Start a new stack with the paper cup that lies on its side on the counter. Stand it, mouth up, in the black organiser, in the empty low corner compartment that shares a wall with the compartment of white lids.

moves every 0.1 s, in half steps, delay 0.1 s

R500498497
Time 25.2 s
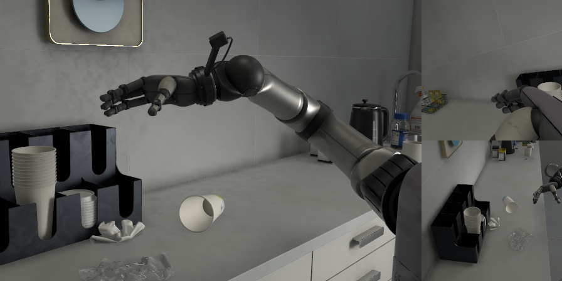C510 R469523445444537426418490557080t513490603i518589604m503590605r489590602e555537519

hold
Ri501500500r500491501
Rm501500500r500464495
Ri502500500m502500500r502446473
Rr502457456
Rr502481461
Rr501497479
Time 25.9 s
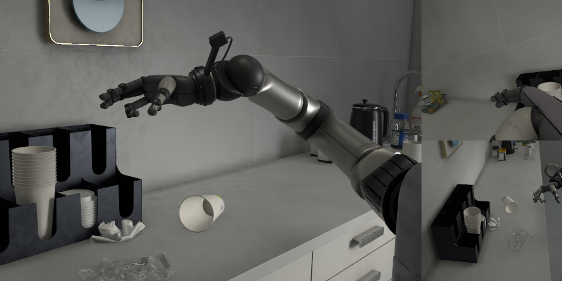C510 R469522445444537426418490557080t513490603i520589604m505590605r491534569e555536519

hold
R501500499t500501500i500499500m500499500r500500497
R504508510506502498500t500509501i500488501m500491500
R507522532516504494500t500512501i500485501m500488500
R510536556528506489500t500515501i500487500m500488500
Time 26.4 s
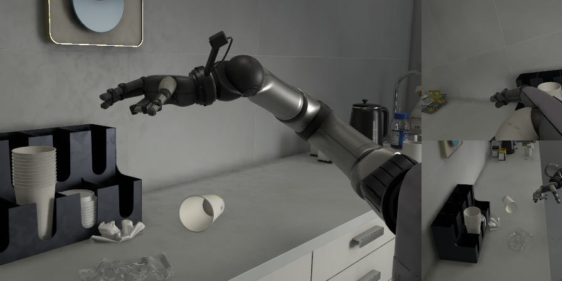C510 R469523445444538426418490557080t513492604i520585605m505587605r492534556e555537519

R511546573538508485500t500513500i500489500m500488500
R514550584543508483500t500513500i500488500m500488500
R513554590548508482500t500512500i500489500m500488500
R513558593549510480500t500505500i500495500m500493500
R513558596548510482500t500503500i500497500m500495500
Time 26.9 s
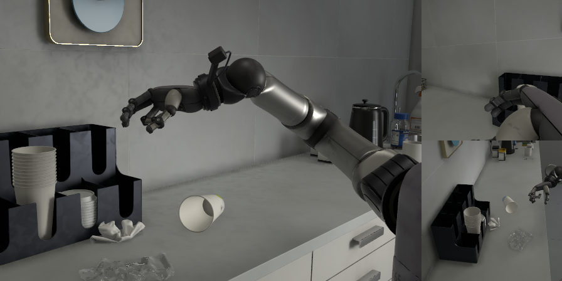C510 R471532459445559441420484558040t513513605i520564605m505567605r492534555e561542522

R514560597546510480500t500499500i500499500m500499500
R514562597546510480500t501511498i500493499m500494498r500500499
R516562599548510482500t500503500i500499500m500498500r500500501
R513562598549510480500t501514497i499494498m500493498r500500499
R513562598549510480500t499497501i500503501m500501501r500500501
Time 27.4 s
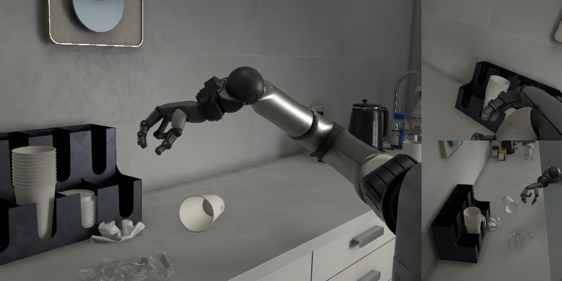C510 R474545480452581467421476556026t513521604i520558605m505560604r492534555e566549525

R513564598546510480500i500503501
R513566596548510482500
R513564596548510482500t500497500
R513564593548510482500
R512564589548510482500
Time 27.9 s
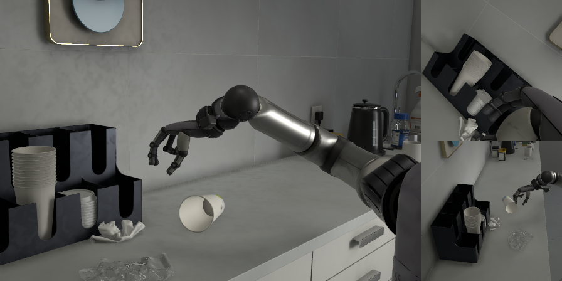C510 R477559501462592499421468552030t512518605i520561606m505561605r492534556e571557526

R512564586548512482500
R511564581548510482500
R510562577548510482500
R509560573548510482500
R507558568548510482500
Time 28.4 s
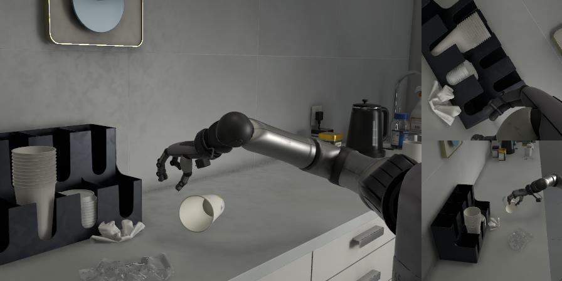C510 R480573522476591535420462546030t513518604i520561606m505561605r492534556e575563527

R506558561548510482500
R505554554543510483500
R505548544539508484500
R503534530528506489500
hold
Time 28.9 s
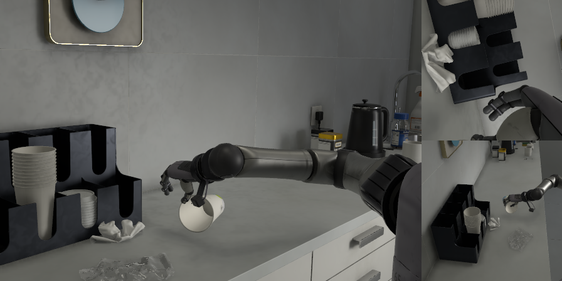C510 R481583534489579560418459539030t513518604i520561606m505561605r492534556e575564527

R501506504
hold
R501500499501500499500
hold
hold
R506506510t500505500i500495500m500495500
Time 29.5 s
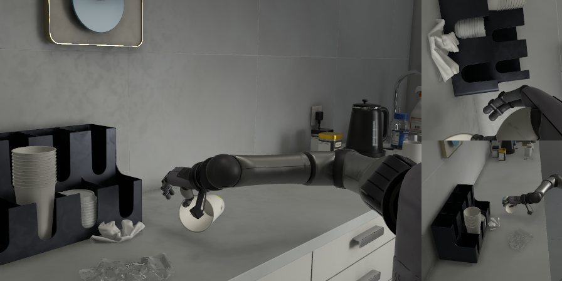C510 R482585536492575565417459538030t513518604i520561606m505561605r492534556e575563527

R513512521
R516518534t500502500i500497500m500499500r500500499e531504502
R518520538t500506499i500496499m500497499r500500498e531494502
R513520536t500501500i500498500m500499500r500500499e527482503
R508518530t500504499i500497499m500496499e518480502
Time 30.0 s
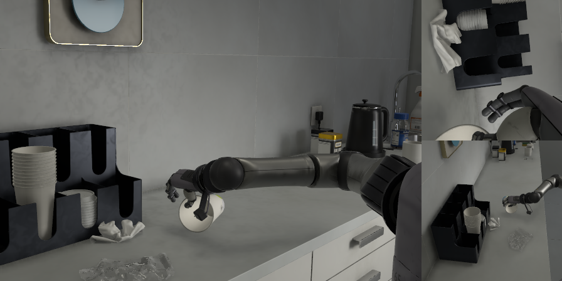C510 R484588541492575566417459538021t513522604i520556606m505557605r492534555e579564527

R505512520t500498500i500501500m500501500r500500501
R501506510t500499500m500500501
Rm500501501
Rt500502501i500496500m500496500
Rt500503501m500494500
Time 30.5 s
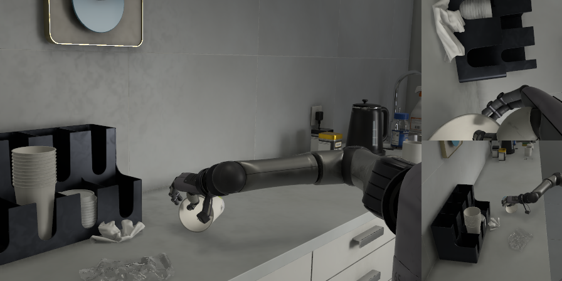C510 R485590545492575566417459538019t513523604i520555605m505556606r492534555e581562527

Rt500504500i500495500
Rt500505500i500495500m500495500
Rt500505500i500495500m500494500
Rt500504500i500495500m500494500
Rt500505500i500495500m500494500
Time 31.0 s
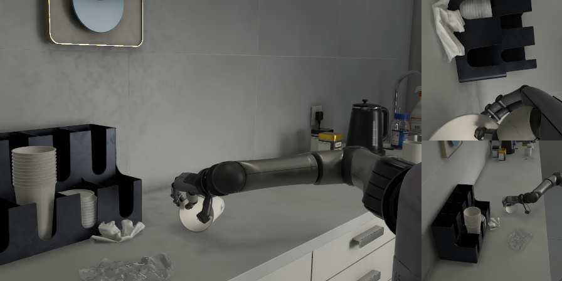C510 R485590545492575566417459538005t513529605i520547605m505547606r492534555e581562527

Rt500505500i500495500
Rt500505500
Rt500502499i500498499m500498499
Rt500506497i499497498m500496497r500500499
Rt501511495i498495497m499494496r500500497
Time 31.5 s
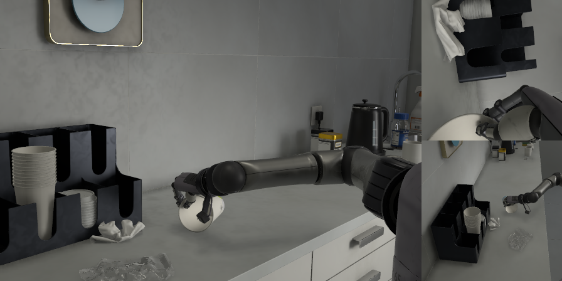C510 R485590545492575566417459538000t513533605i520543606m505543606r492534555e581562527

Rt501513495i499497498
Ri500499499
Rt502512496i500499499m500495498r500500498
Ri500499499r500500498
hold
Rr500500498
hold
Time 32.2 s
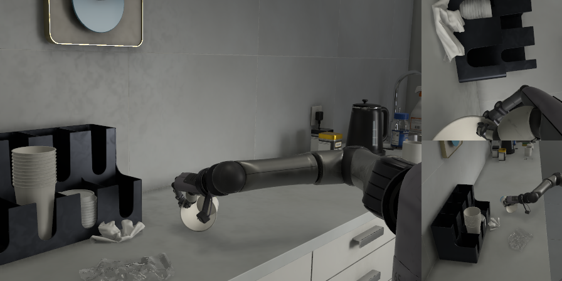C510 R485590545492575566417459538000t512532604i519540605m505542605r492534550e581562527

R500498497
Rr500501498
hold
R500498497
hold
Rr500501499
hold
R500482497
R500454497497502503500
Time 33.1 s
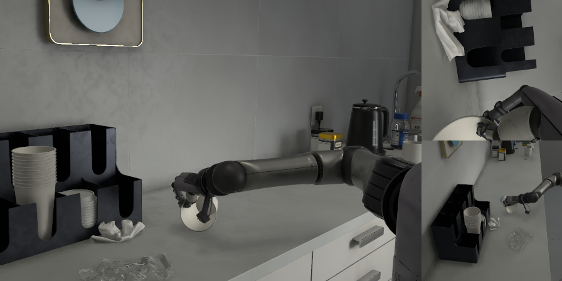C510 R485590545492575566417459538000t512532604i519540605m505542605r491536547e581562527

R499424499492506509500
R497402497485512519500
R495394497477518526500
R493392495471522531500
R490398495470522532500
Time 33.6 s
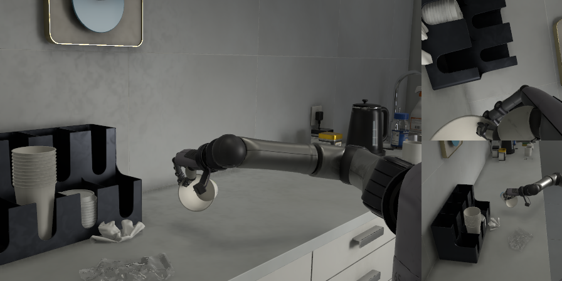C510 R484575545489580559424455547000t513532604i519540605m505542605r491536547e580561527

R490404495470522535500
R488410495470522535500
R485414495470524535500
R482420495470524535500
R479428495471522534500
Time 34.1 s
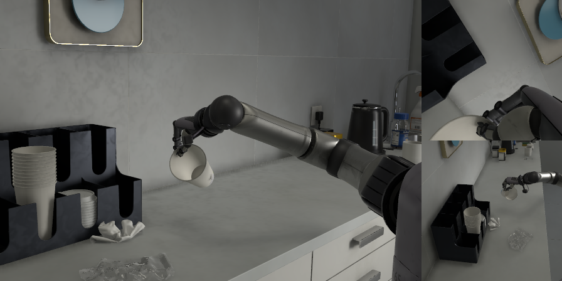C510 R481557544477587544445451568000t513532604i519540605m505542605r491536547e574558527

R478434496471522534500
R476440497470522532500
R473446500468522534500
R470452500470522535500t502513495i500500499r500501500
R470458503470522535500
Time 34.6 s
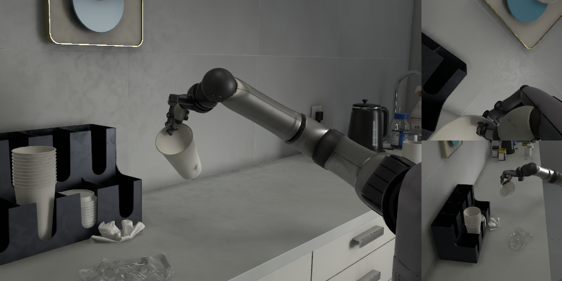C510 R476544543462588529467458584000t513533604i519541605m505542605r491536547e566553525

R469464504470524535500
R466470507470524535500
R463476509470524535500
R462484512470522535500
R461490516470522535500
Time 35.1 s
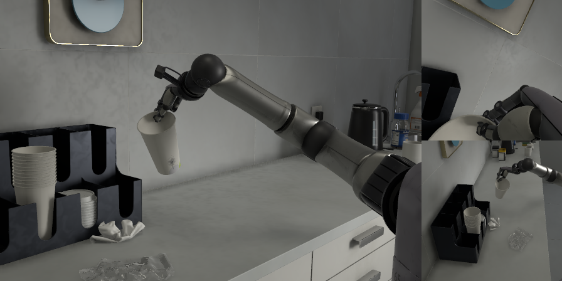C510 R469538544445582519491472596000t513533604i520541605m505542605r491537547e560548523

R458494519470522535500
R456500523470522535500
R455506524470522532500
R454512530470522532500
R456518531473520530500
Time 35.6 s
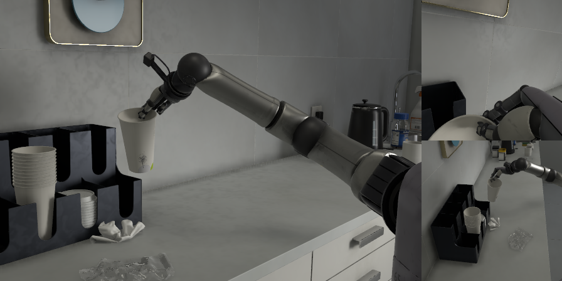C510 R459538549430570512510493599000t513533604i520541605m505542605r491537547e555546521

R457520533476518527500
R466518528483512520500
R478510517
hold
hold
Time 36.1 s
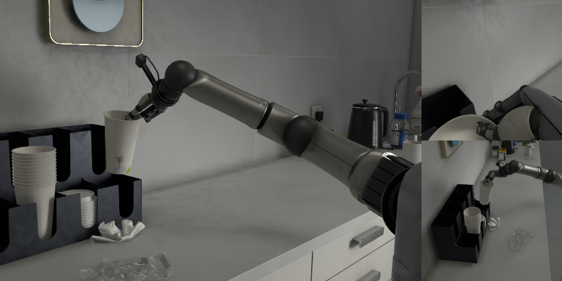C510 R452541554421560510519509598000t513533604i520541605m505542605r491537547e550545519

hold
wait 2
R494516505499502499500
R485536513496504496500e481510493
R476560521492508491500
R472574525488512487500
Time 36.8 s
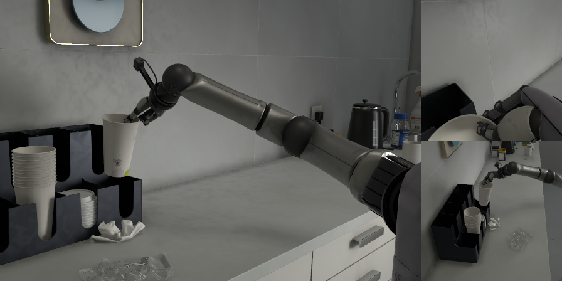C510 R450544556422561510521510597000t513533604i520541605m505542605r491537547e549545519

R473580524485514486500
R479582521485514486500
R485582516487512488500
R489582512491510490500
R494574505
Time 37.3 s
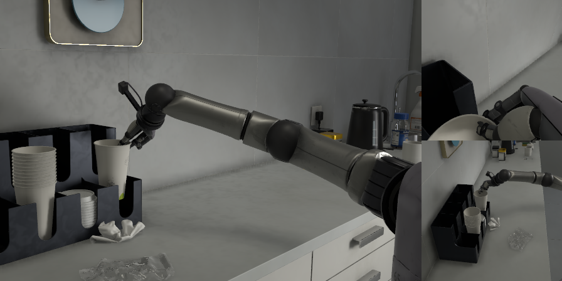C510 R445563561429570511531517593000t513533604i520541605m505542605r491537547e540547514

R499564501
R501552499
R503540497
R501524499
R501512499
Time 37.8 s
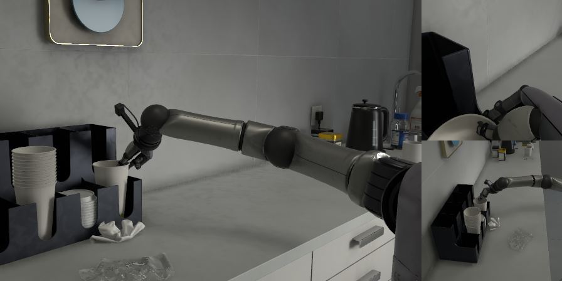C510 R445573561430571511533518593000t513533604i520541605m505542605r491537547e540550514

hold
hold
hold
hold
hold
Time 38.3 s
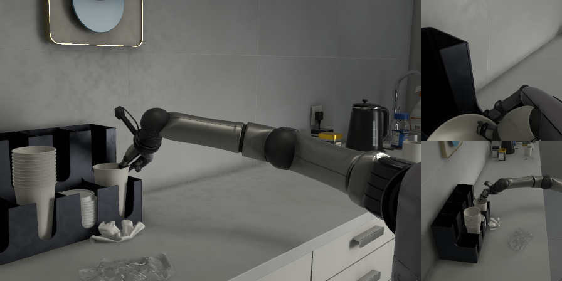C510 R445574562430571511533518593000t513533604i520542605m505542605r491537547e540550514

R503496497
hold
hold
hold
Rt500509497m500496498
Rt500503499i500499500m500499499
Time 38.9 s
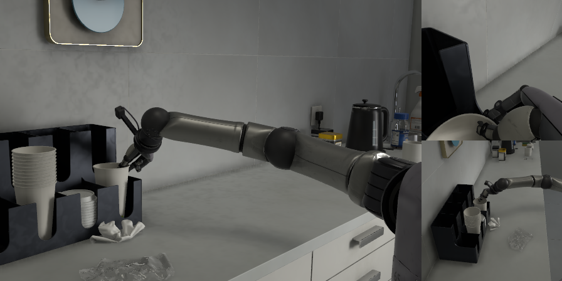C510 R445574562430571511533518593000t513533604i520542605m505542605r491537547e540550514

Rt500499500i500501500m500501500
Rt500498500i500502501m500502500
Rt500497500i500504501m500503500
Rt500496500i499505501m500504500
Rt500493500i500513501m500510500r500498503
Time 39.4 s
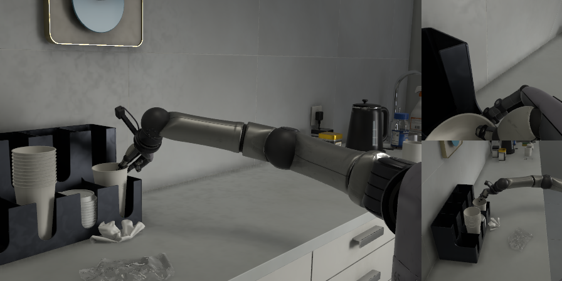C510 R445574562430571511533518593002t513530604i520545606m505545605r491537547e540550514

Rt500496500i500511500m500508500r500498505
Ri500505499r500498506
Rr500499505
R504494496i500499499
R513478494r500500502
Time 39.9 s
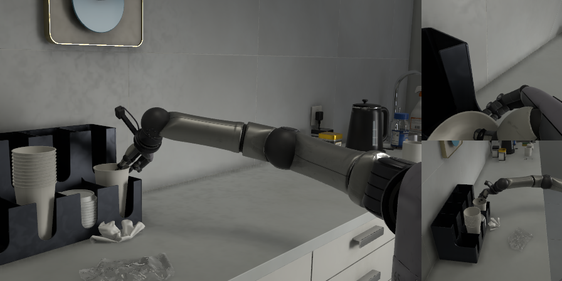C510 R445574561430571511533518593015t513525604i519554606m505553605r492534554e540550514

R529458490t500496500i501504500m500504500
R551436482t500488500i500512500m500512500
R570420473t500480500i500520500m500520500
R584412465t500479500i500521500m500521500
R593412457
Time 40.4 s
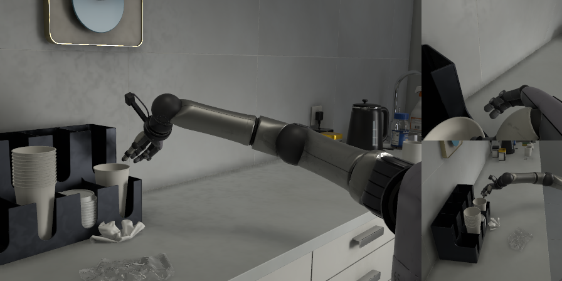C510 R453564559430571511533518593045t513511605i520569606m505568606r492534555e546549518

R595416456499500499500
R592422456
R579436462
R563452468
R540470478
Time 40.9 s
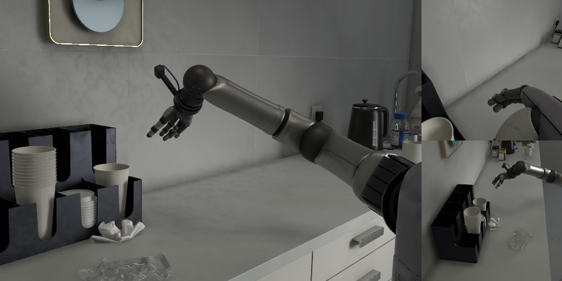C510 R470549551430571511533518593066t512500604i520579606m505579605r492534555e559549523

hold
hold
hold
hold
hold
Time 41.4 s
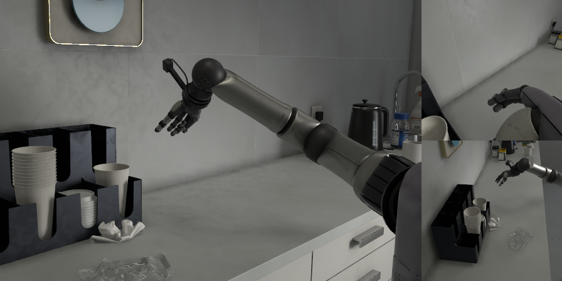C510 R474547549431571511533518593066t512500604i520579606m505579605r492534555e562550524

hold
hold
hold
hold
hold
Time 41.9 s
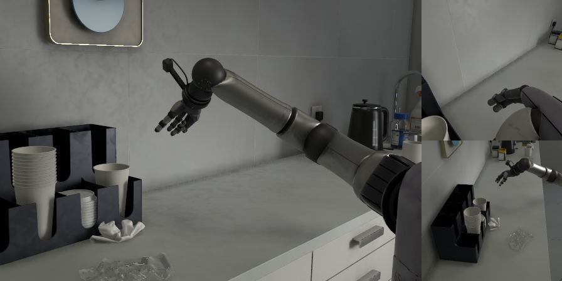C510 R474546549431571511533518593066t512500604i520579606m505579605r492534555e562549524

done
